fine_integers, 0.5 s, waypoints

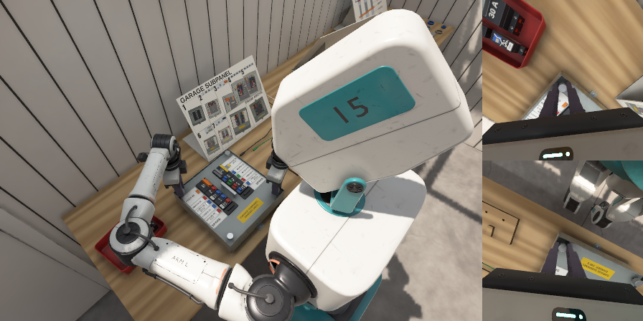R 290 -120 87, 0 0 -100, -32 95 0, 20. L 544 127 87, 0 0 -100, 77 -64 0, 20. Base. Camera 18 335 946, 42 -43 -80, -72 -69 -1
28972,-12011,8679,5058,-30982,31,2043,54369,12658,8685,-28455,-13242,-70,2026,0,0,0

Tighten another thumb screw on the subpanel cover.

28971,-12009,8576,-13151,-28539,19,1454,54298,12586,8624,-30983,4989,46,1442,-3,-2,0
